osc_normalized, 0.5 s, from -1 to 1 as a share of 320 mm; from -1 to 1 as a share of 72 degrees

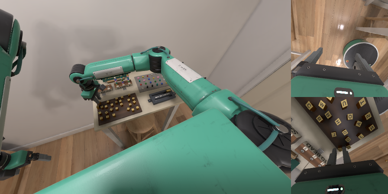R 567 97 55, 0 -1 -100, -87 50 0, 20. L 344 421 33, 0 0 -100, 0 -100 0, 110. Base. Head -24 53. Camera 123 -30 560, 54 -25 -80, -41 -91 0

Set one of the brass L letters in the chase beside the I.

[-0.003, 0.000, -0.049, 0.000, 0.000, 0.000, 0.64, 0.000, 0.000, 0.000, 0.000, 0.000, 0.000, -1.00, 0.000, 0.000, 0.000, 0.000, 0.000]
